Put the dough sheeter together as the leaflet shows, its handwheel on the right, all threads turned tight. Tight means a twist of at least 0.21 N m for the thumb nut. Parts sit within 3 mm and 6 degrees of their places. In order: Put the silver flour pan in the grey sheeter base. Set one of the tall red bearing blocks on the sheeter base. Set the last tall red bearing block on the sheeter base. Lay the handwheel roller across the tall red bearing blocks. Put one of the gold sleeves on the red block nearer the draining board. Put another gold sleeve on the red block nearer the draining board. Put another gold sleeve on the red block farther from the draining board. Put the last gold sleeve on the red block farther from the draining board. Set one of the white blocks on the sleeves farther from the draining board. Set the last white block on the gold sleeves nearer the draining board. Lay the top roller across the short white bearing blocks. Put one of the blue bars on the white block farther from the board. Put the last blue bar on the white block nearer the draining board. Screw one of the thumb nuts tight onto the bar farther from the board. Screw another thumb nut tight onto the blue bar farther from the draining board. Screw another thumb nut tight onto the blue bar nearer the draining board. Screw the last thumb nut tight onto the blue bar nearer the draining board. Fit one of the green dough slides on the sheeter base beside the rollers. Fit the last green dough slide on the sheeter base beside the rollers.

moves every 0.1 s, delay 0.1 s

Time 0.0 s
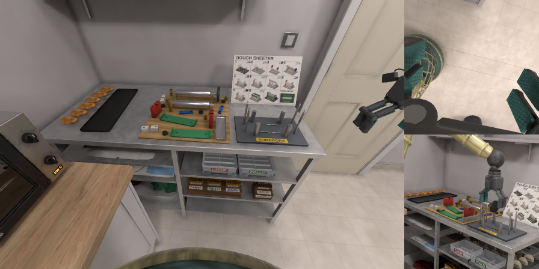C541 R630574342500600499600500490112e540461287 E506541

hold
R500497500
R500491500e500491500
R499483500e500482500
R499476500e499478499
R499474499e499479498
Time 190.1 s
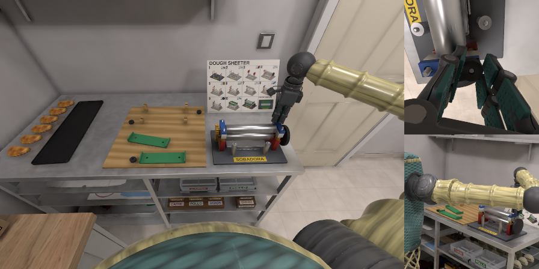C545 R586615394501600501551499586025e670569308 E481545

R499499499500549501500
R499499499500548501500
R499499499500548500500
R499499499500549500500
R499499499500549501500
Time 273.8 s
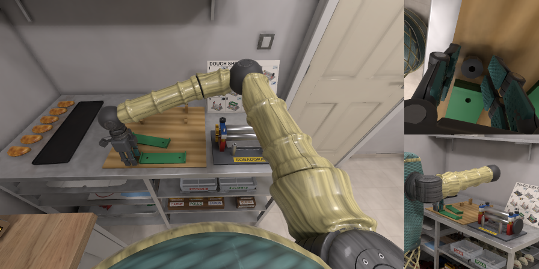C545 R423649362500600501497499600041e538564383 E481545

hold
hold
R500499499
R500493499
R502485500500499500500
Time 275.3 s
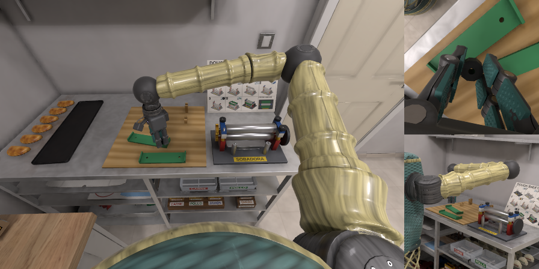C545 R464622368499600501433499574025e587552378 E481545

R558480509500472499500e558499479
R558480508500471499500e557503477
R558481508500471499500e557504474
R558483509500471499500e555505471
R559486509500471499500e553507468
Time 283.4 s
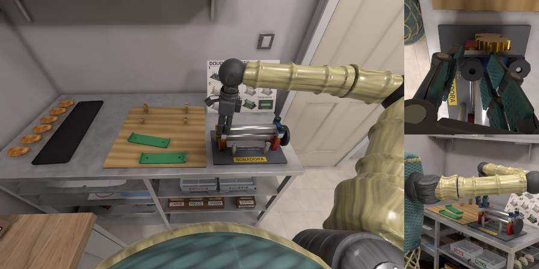C545 R525614377500600501506499600037e641558348 E481545

R499500500500450500500
R499499500501451500500e500502500
R499499500501451500500
R500500500500450499500e500504501
R500500500500450499500
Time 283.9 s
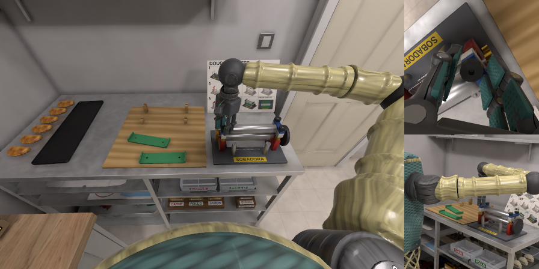C545 R524614377500600502422499563037e641559348 E481545

R499500499500451500500
R499499499500451500500e500503500
R500500499500450499500
R500500500500450499500e500504501
R499499500500451500500
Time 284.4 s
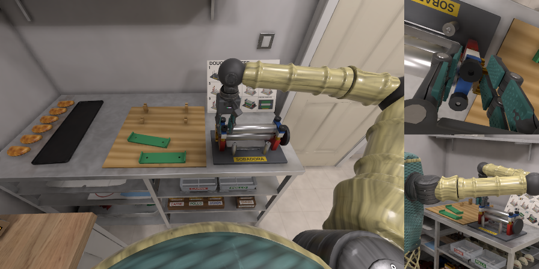C545 R525614377500600502404501473037e641560348 E481545

R499500500500451500500
R499500500500450500500e501504500
R500500499500454499500
R500500500500472499500
R499499500500490500500
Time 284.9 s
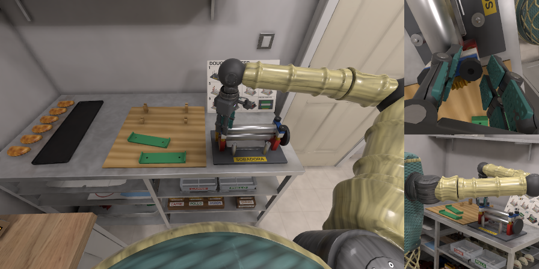C545 R525614377500600502459502409037e641561348 E481545

hold
hold
R500499500500522500482
R500499500500544500500e500499500
R500499499500550500500
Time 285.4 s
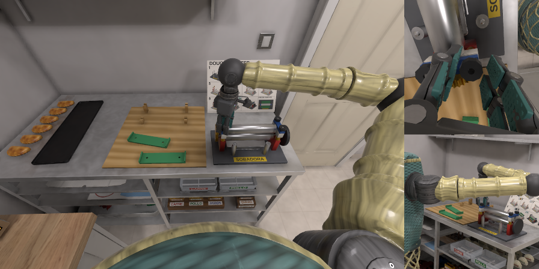C545 R524614377500600501443501418028e641561348 E481545

R499500499500550500500e501500500
R499500499500550500500
R499500499500550501493
R499500499500550501504e500498499
R499500499500549501500
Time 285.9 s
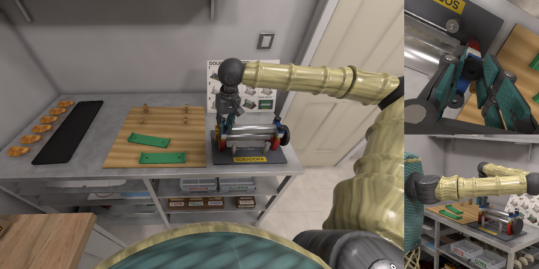C545 R525614377500600502400500499025e641560348 E481545

R499500499500549501500e501500499
R499500499500550501500
R499500499500550501500e501500499
R499500499500549501500
R499500499500549501500
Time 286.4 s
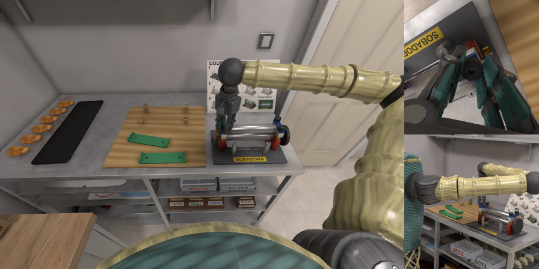C545 R525614377500600501441499581025e641558348 E481545

R499500499501550501500e501500499
R499500499501550501500
R499500499500550501500
R499500499500549500500e500499500
R499500499500549500500
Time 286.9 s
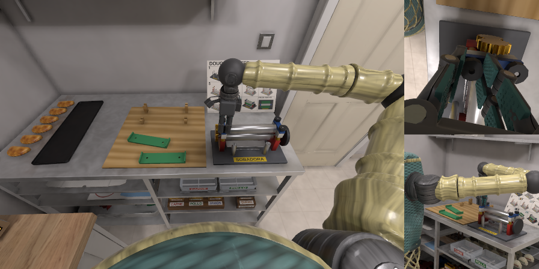C545 R524614377500600501531499595025e641557348 E481545

R499500499500550501500e499501500
R499500499500550501500
R499500499500549501500
R499500499500549500500e500498500
R499500499500550501500
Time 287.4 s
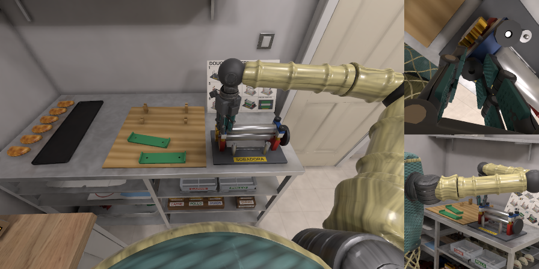C545 R524614377500600502595499530025e641556348 E481545

R499500499500550501500e501499499
R499500499500550501500
R499500499500550501500e501499499
R499500499500549501500
R499500499500549501500e501500499
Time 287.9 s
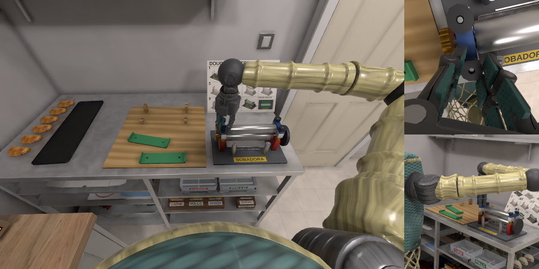C545 R524614377501600501580500440025e641555347 E481545

R499500499501550501500
R499500499501550501500
R499500499501534501513e501500499
R499500499500495501500
R500500499500463500500
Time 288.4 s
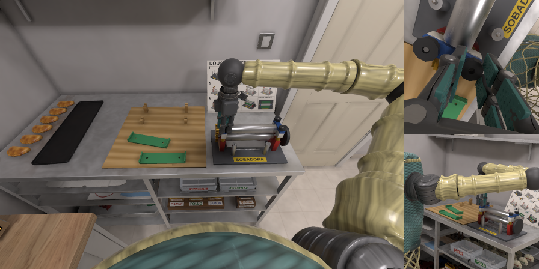C545 R524615377500600501519501402035e641554347 E481545

R500500500501452500500e500505500
R499499500501450500500
R500500500500450500500
R500499500500451499500e500503501
R499500499500451499500
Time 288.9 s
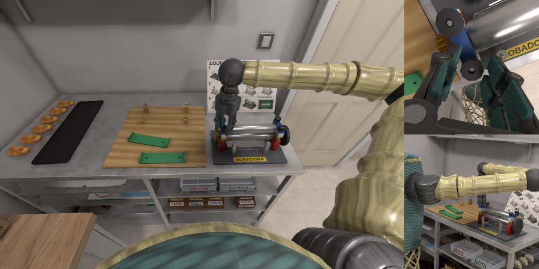C545 R525614377500600501589501455038e641556347 E481545

R499500500500450500500
R500500500500450500500e500503500
R500499499500451499500
R499500499500451499500e501505501
R499500500500450500500
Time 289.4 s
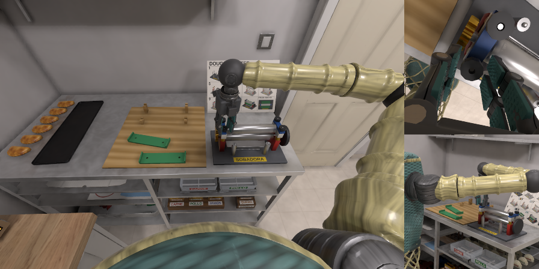C545 R524614377500600501589499546038e641557348 E481545

R500500500500450500500
R500499500500451499500e500502501
R499499499500451499500
R499500500500451500500
R500500500500450500500e500503500
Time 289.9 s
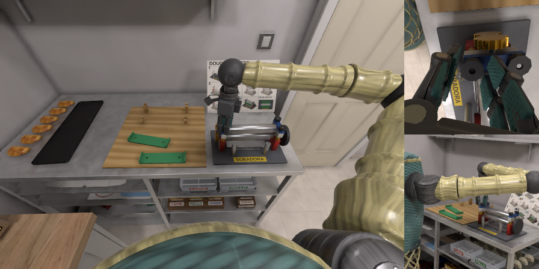C545 R524614377500600501515499599038e641558348 E481545

R500500499500450500500
R499500500500451500500
R499499500501451500500e500502500
R499499499501450499500
R500500499500450499500e500504501
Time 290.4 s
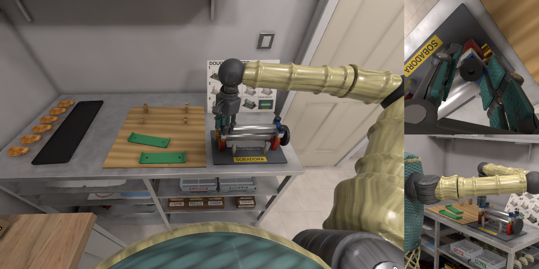C545 R524614377500600502428499570038e641559348 E481545

R500500500500451500500
R500500500500451500500
R499499500500450500500e499503501
R499500499500450499500
R499500500500451499500
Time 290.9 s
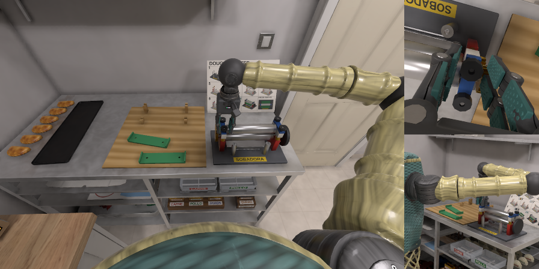C545 R524614377500600501402500482038e641560348 E481545

R500500500500451500500e500503500
R500499500500451500500
R500500499500451500500e500504500
R499500499500462500500
R499500500500482500500
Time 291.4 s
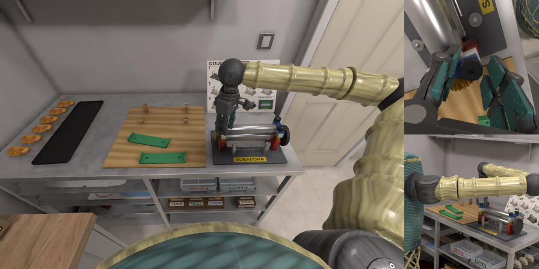C545 R524614377500600501455501411038e642562348 E481545

R500499500500495500500
hold
hold
R499499500500521500481
R499499500500542500500e498499501
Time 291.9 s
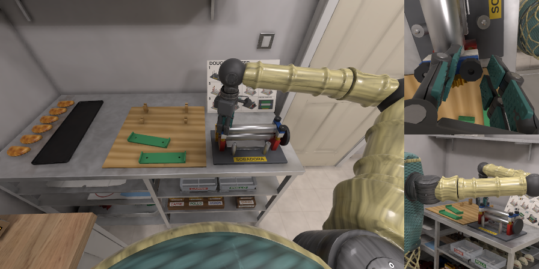C545 R525614377500600501459501409038e642561348 E481545

R499500499500549500500
R499500499500550500500
R499500499500550500500e501500500
R499500499500550500493
R499500499500550500504
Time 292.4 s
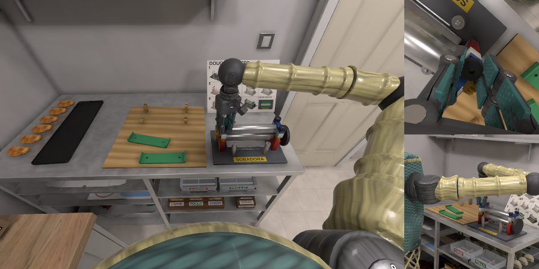C545 R525614377500600502402500479025e641560348 E481545

R499500499500549500500e500498500
R499500499500549501500
R499500499500550501500e501500499
R499500499500550500500
R499500499500550501500e501500499
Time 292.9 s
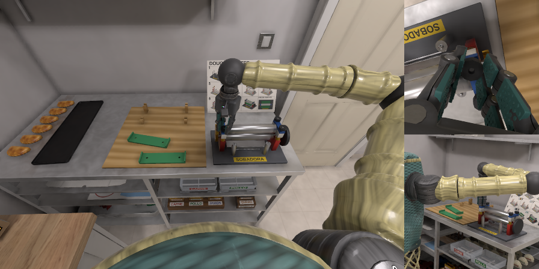C545 R524614377500600501426499567025e641559348 E481545

R499500499500550501500
R499500499500549501500
R499500499501549501500e501500499
R499500499501550500500
R499500499500550501500
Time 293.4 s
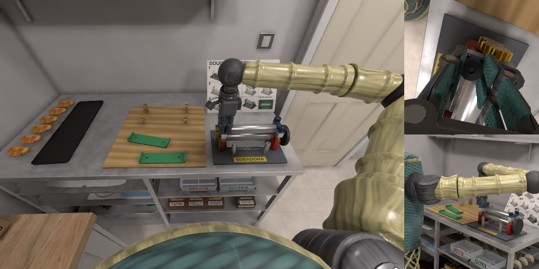C545 R525614377500600501511499599025e641558348 E481545

R499500499500550501500e501500499
R499500499500549500500
R499500499500549500500
R499500499500550501500e500499499
R499500499500550501500
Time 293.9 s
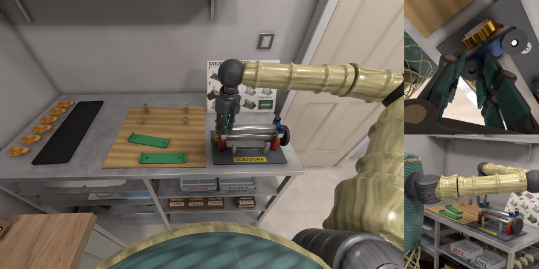C545 R524615377500600501587499549025e641557348 E481545

R499500499500550501500e501500499
R499500499500550501500
R499500499500549501500e501500499
R499500499500549501500
R499500499501550501500
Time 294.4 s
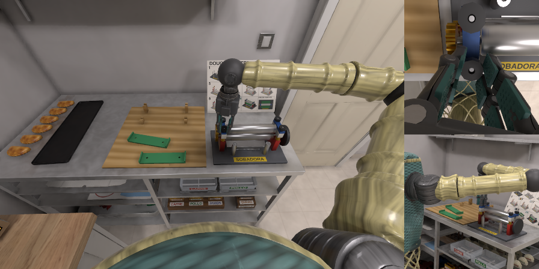C545 R525614377501600501591500458025e641555348 E481545

R499500499501550501500e501500499
R499500499500549501500
R499500499500549501500
R499500499501537501513e501501499
R499500499501500501500
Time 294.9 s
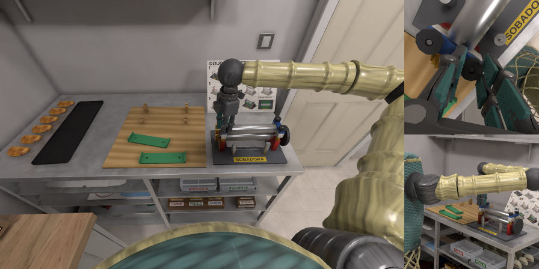C545 R524615377501600501521501402025e641554347 E481545

R499500499500466500500
R500500500500452500500e500503500
R500500500500450500500
R500500500500450500500e501504500
R500499499500451500500
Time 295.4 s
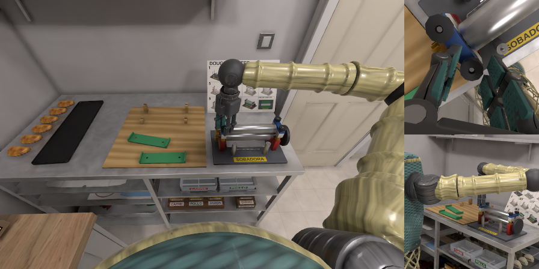C545 R524615377500600501578501437038e641556347 E481545

R499500499500451499500
R499500500500450499500e498503502
R499500500500450500500
R500500500500451500500
R500499500501451500500e500503500
